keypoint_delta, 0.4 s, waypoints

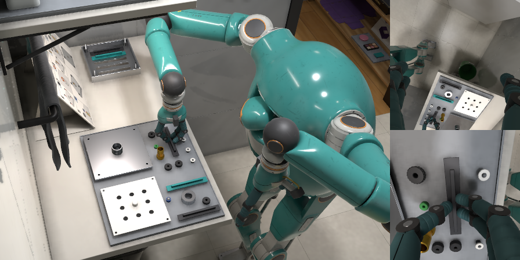R 4 1315 1172, 0 100 1, 94 0 33, 4, tips 0 -12 146, 12 9 147, -12 10 147. L 222 1030 728, 1 100 0, -76 1 -65, 126, tips 0 75 145, 12 -74 147, -12 -74 147. Base. Camera 1350, 5 74 68, 100 -6 0

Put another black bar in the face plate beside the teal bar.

R498487502505501501496501498t500513494i500494496m500491496 L500500500 B500500500
